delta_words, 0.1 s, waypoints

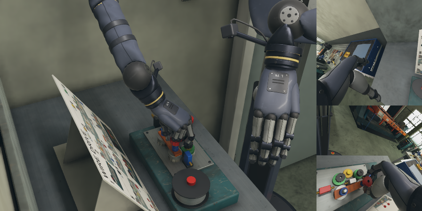R 52 735 779, 0 100 -1, 94 0 -34, 25, tips 15 26 124, 24 66 126, 6 66 125, -10 43 56, -22 42 51. L 194 501 538, 0 100 0, 26 0 97, 96, tips 15 12 123, 21 -106 124, 4 -106 125, -13 -107 122, -28 -104 102. Camera 1739, 0 62 78, 100 0 0

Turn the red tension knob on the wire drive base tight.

R right 1 away 1 tipaway 0 close 14t503520494i498490497m500490496r500499501l501500501 L away 1 tipaway 0
